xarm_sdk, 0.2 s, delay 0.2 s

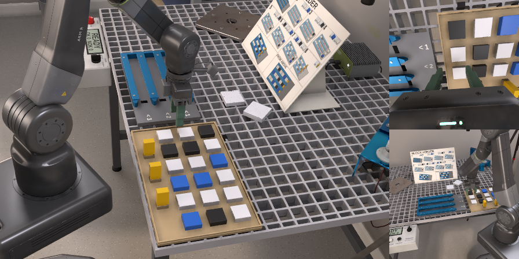R 432 -48 936, -1 0 -100, -44 -90 0, 52. Camera -274 -863 1771, 53 56 -63, 76 -65 6
arm.set_servo_cartesian([431.5, -48.0, 936.0, 179.9, 0.4, -25.9])
arm.set_gripper_position(400)

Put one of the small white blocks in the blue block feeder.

arm.set_servo_cartesian([447.3, -71.5, 912.0, 179.9, 0.2, -26.3])
